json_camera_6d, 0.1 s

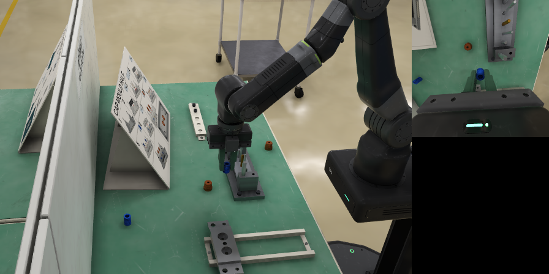R 57 77 1298, -5 83 56, 99 -5 15, 18. Base. Camera 917, 4 -83 -56
{"arm": {"position": [0.057, 0.077, 1.298], "rotation": [-0.153, -0.558, 0.816, 0.987, -0.047, 0.152], "gripper": 0.018}, "base": [0.000, 0.000, 0.000]}

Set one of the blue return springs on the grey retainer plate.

{"arm": {"position": [0.089, 0.044, 1.319], "rotation": [-0.152, -0.561, 0.814, 0.988, -0.052, 0.148], "gripper": 0.000}, "base": [0.000, 0.000, 0.000]}
